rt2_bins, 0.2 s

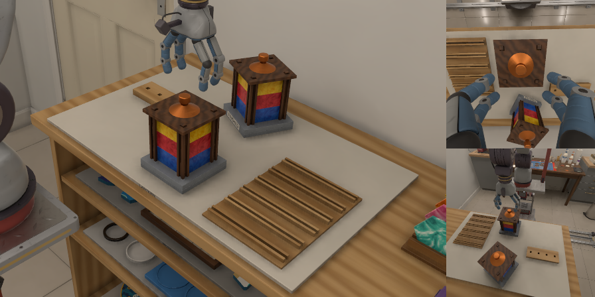R 676 -14 1108, 0 0 -100, 0 100 0, 88, tips 18 -51 147, 18 53 147, -18 47 147, -18 -47 147. Camera -44 -733 1624, 62 54 -57, 68 -73 5

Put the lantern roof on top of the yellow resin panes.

0 128 128 156 128 128 128 87 128 129 128 128 127 128 128 128 128 128 128 128
